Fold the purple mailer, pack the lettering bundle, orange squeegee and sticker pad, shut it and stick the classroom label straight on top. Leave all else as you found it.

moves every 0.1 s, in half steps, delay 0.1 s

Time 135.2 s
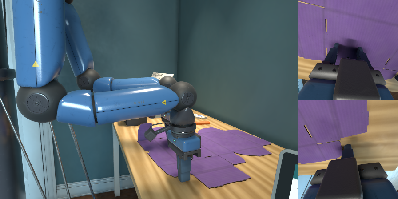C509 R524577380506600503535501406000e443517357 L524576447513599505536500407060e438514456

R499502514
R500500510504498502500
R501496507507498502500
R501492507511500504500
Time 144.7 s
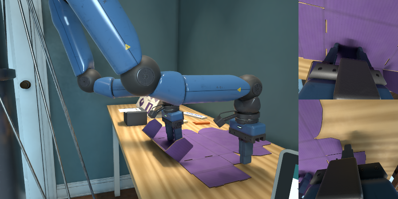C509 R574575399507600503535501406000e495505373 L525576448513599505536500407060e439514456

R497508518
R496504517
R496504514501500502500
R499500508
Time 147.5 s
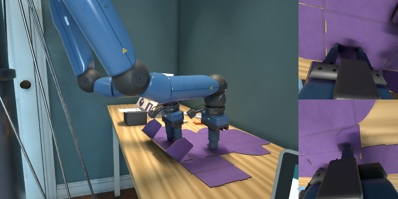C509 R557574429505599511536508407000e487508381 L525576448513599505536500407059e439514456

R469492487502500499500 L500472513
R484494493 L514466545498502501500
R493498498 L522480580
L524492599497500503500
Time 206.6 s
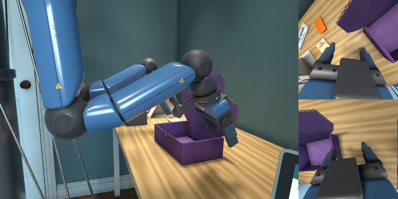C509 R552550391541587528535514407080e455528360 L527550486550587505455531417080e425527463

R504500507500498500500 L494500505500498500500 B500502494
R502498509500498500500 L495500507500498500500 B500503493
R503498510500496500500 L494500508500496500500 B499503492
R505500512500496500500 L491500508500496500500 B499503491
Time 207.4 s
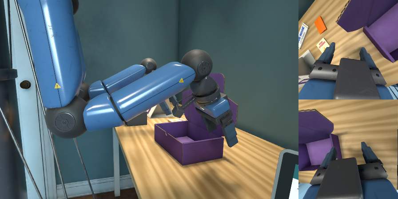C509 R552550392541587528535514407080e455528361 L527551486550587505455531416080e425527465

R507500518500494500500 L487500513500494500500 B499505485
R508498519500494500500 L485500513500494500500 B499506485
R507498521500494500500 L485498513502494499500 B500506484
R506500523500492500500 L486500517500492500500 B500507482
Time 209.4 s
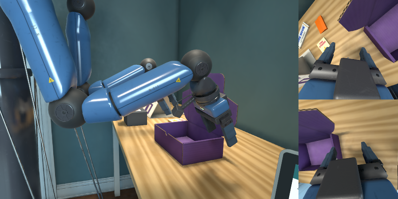C509 R552550392541587528535513407080e453524370 L527550487550587506455531416080e423528475

R510500531502490499500 L478500521500490500500 B499510475
R510498531502490499500 L478500521500490500500 B499509476
R510498531500490500500 L479500522500490500500 B499509477
R510498531500490500500 L481498521502490499500 B499509477
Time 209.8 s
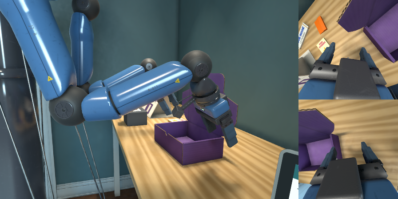C509 R552550392541586528535514407080e452523372 L527551487550587505455531416080e423527477

R511500530500490500500 L481500521500490500500 B499509476
R510500528500492500500 L481500521500490500500 B500509477
R510500528500492500500 L481500518500492500500 B500509478
R510500528500492500500 L481500518500492500500 B499508478
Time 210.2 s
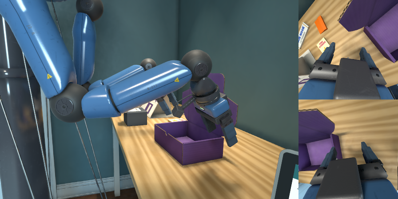C509 R552550392541587528535513407080e451522374 L527550487550586506455531416080e423527480

R510498528500492500500 L482500520500492500500 B499508479
R508498525500492500500 L481498518500492500500 B499508480
R508500525500492500500 L483500517501492502500 B499508480
R509498524500492500500 L484500518501492502500 B499507481
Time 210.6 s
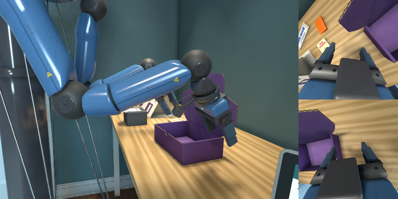C509 R552550392541587528535513407080e451521376 L527550487550586505455531416080e422526481

R509498524500492500500 L486500517500492500500 B500507482
R508500522500492500500 L486500514500492500500 B500507483
R508500519500494500500 L486500514500494500500 B500506483
R508500519500494500500 L486500514500494500500 B499506484
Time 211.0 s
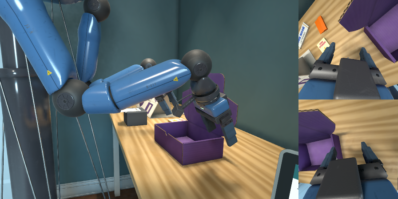C509 R552550393541587528535513407080e451520378 L527551487550587506455531416080e422526483

R507498518502494499500 L487498513500494500500 B499505486
R506498516502494499500 L489498512500494500500 B499505487
R504500515500496500500 L489500512500494500500 B500505488
R504500515500496500500 L490500510 B500505489
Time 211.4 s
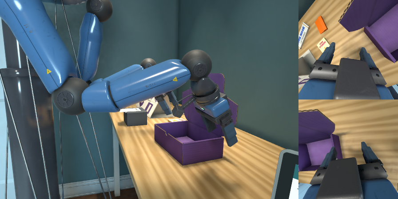C509 R552550392541586529535514407080e451519380 L527550487550587506455531416080e422525484

R506500513500496500500 L492500509500496500500 B500504490
R505500512500496500500 L492500506 B500503491
R502498509 L494500505500498500500 B500503492
R501498507500498500500 L494500505500498500500 B499502493
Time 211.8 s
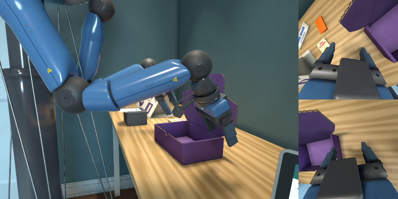C509 R553550393541587528535514407080e451518381 L527551487550587506455531416080e422524485

R502500506500498500500 L494500505 B499502495
R501500504500498500500 L495498504502498499500 B500502496
R501500504
L501500502 B500500498
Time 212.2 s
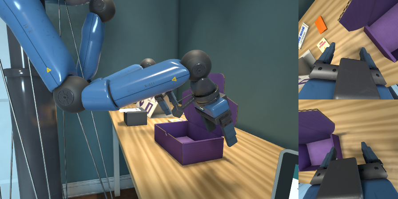C509 R552550392542586528535514407080e450518381 L527550487550586506455532417080e421524486

hold
R499498498
hold
hold
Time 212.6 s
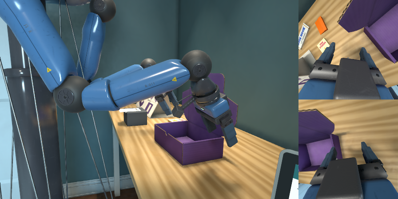C509 R552550392542587528534514407080e450518381 L527551487550586506455532417080e422524486

hold
L506502523501480502500
L512502549501460504500
L519504567499444506500
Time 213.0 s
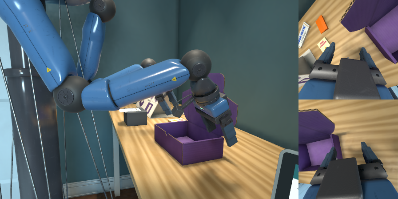C509 R552550392542587528534514407080e450518381 L528551489549587509460532414080e423524485

L524504579498434504500
L527506584497432503500
L532506583496432501500
L535506580494430499500
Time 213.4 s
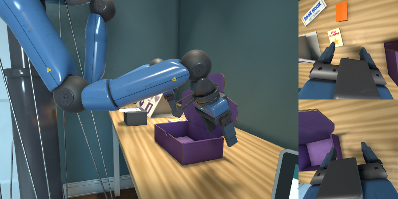C509 R552550392542586528534514407080e450518381 L533552506538588528502530404080e436527484

L537506576492430496500
L538506572491432495500
L540506568491432495500
L541506565489430493500
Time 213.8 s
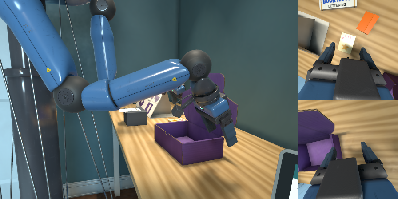C509 R552550392542586528534514407080e450518381 L541554523521590538551523417080e455528486

L541506562491430492500
L540506561494432492500
L540506558494432492500
L539506556494432492500
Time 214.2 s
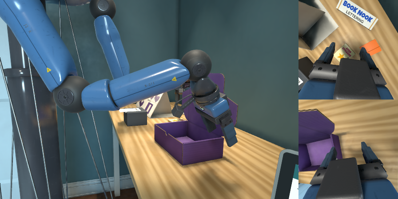C509 R552550392542587528534514407080e450518381 L550555537505592539588515454080e474524493

L537506555495432491500
L536506553498430491500
L538506552500430490500
L538506552500432490500
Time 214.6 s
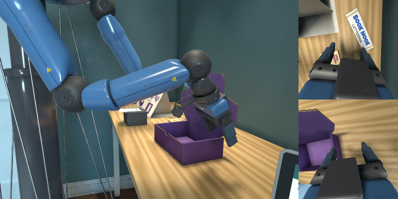C509 R552550392542586528534514407080e450518381 L559557549490594534600508505080e491515501

L536506550501434492500
L533504543502444490500
L525502534502456493500
L514500517502476496500
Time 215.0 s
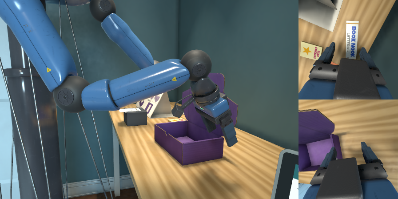C509 R552550392542587528534514407080e450518381 L567558560481594528586502551080e505503511

L504498505
hold
hold
L497524505
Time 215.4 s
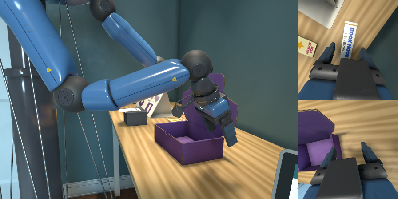C509 R552550392542587528534514407080e450518381 L569559562480594526580500560080e508499513

L493550511
L492558512
L495554509
L497548503
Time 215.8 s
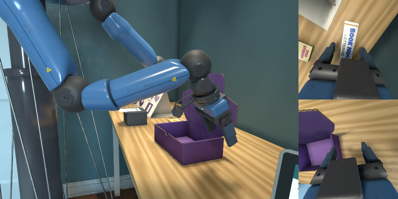C509 R552550392542587528534514407080e450518381 L567567564480594526580500560080e508498514

L500538500
L500522500
hold
hold
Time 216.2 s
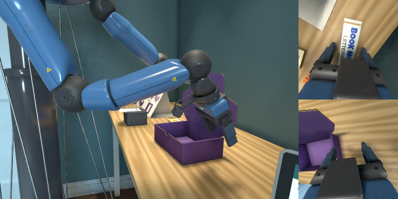C509 R552550392542587528534514407080e450518381 L567575565480594526580500560080e511495516

L499498498
hold
hold
L503500500500500500466
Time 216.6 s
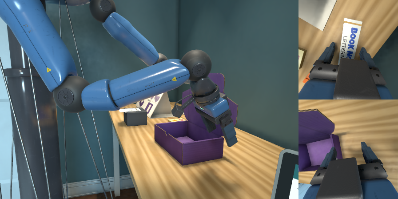C509 R552550392542587528534514407080e450518381 L567576565480594526580500560080e510495516

hold
hold
hold
L499500498
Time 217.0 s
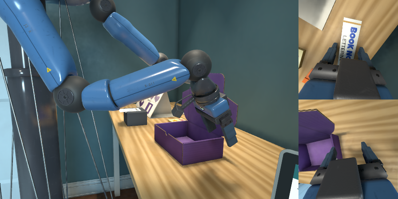C509 R552550392542587528534514407080e450518381 L567576565480594526580500560061e511494516

hold
hold
L500498500500500500496
L500482500
L500462500
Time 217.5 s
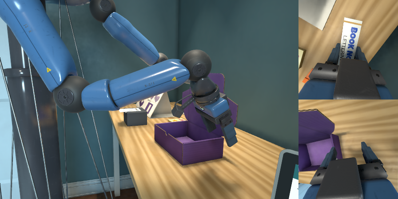C509 R552550392542587528534514407080e450518381 L567576565480594526580500560049e511494516

L500436500
L496416498500502500500
L486414486500514500500
L471426472498526501500
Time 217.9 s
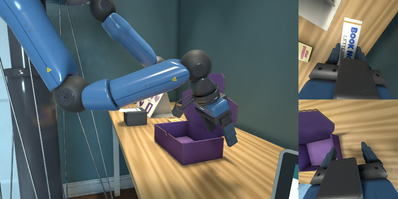C509 R552550392542587528534514407080e450518381 L567563564481595526580500560049e507500514

L455452454500542503500
L442478439501556502500
L433490428501564502500
L428490422498568501500
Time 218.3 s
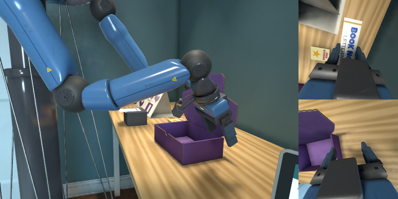C509 R552550392542587528534514407080e450518381 L558552555490595531595499533049e493513505

L425490419498572501500
L425490419501572502500
L425490419501572502500
L427490418498572501500
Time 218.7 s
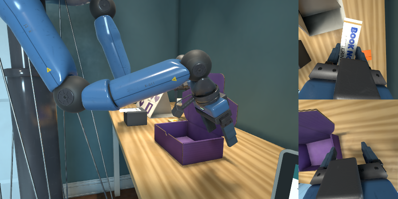C509 R552550392542587528534514407080e450518381 L542549537507594532598500480049e469525493

L437492427498562501500
L451494444498548501500
L472498466500530500500
L490500488500514500500
